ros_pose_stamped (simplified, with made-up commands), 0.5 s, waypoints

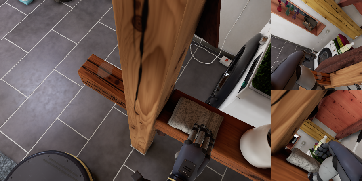R 520 -503 45, 79 1 -62, 62 -5 79, 58, tips 15 10 125, 21 83 125, 4 83 125, -13 84 122, -27 86 110. L 544 106 297, -2 -93 -38, -96 -8 26, 96, tips 15 12 123, 21 -106 124, 4 -106 125, -13 -107 122, -28 -104 102. Camera 328 -416 676, 35 19 -92, 48 -88 0
right_pose: {position: {x: 0.5205, y: -0.5026, z: 0.0448}, orientation: {x: 0.650, y: 0.621, z: 0.319, w: 0.299}}
right_gripper: {position: 0.0576}
right_thumb: {thumb_x: 0.0151, thumb_y: 0.0103, thumb_z: 0.1247}
right_index: {index_x: 0.0206, index_y: 0.0826, index_z: 0.1254}
right_middle: {middle_x: 0.0041, middle_y: 0.0832, middle_z: 0.1254}
right_ring: {ring_x: -0.0126, ring_y: 0.0836, ring_z: 0.1220}
right_little: {little_x: -0.0272, little_y: 0.0855, little_z: 0.1097}
left_pose: {position: {x: 0.5437, y: 0.1056, z: 0.2968}, orientation: {x: 0.656, y: -0.507, z: 0.330, w: 0.450}}
left_gripper: {position: 0.0960}
left_thumb: {thumb_x: 0.0150, thumb_y: 0.0120, thumb_z: 0.1231}
left_index: {index_x: 0.0211, index_y: -0.1056, index_z: 0.1242}
left_middle: {middle_x: 0.0040, middle_y: -0.1062, middle_z: 0.1253}
left_ring: {ring_x: -0.0126, ring_y: -0.1069, ring_z: 0.1215}
left_little: {little_x: -0.0282, little_y: -0.1044, little_z: 0.1022}

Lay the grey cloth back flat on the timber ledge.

right_pose: {position: {x: 0.4762, y: -0.5022, z: 0.0529}, orientation: {x: 0.650, y: 0.621, z: 0.319, w: 0.299}}
right_gripper: {position: 0.0698}
right_thumb: {thumb_x: 0.0151, thumb_y: 0.0048, thumb_z: 0.1247}
right_index: {index_x: 0.0206, index_y: 0.0888, index_z: 0.1258}
right_middle: {middle_x: 0.0041, middle_y: 0.0896, middle_z: 0.1256}
right_ring: {ring_x: -0.0126, ring_y: 0.0891, ring_z: 0.1219}
right_little: {little_x: -0.0274, little_y: 0.0914, little_z: 0.1085}
left_pose: {position: {x: 0.5437, y: 0.1054, z: 0.2967}, orientation: {x: 0.656, y: -0.507, z: 0.331, w: 0.450}}
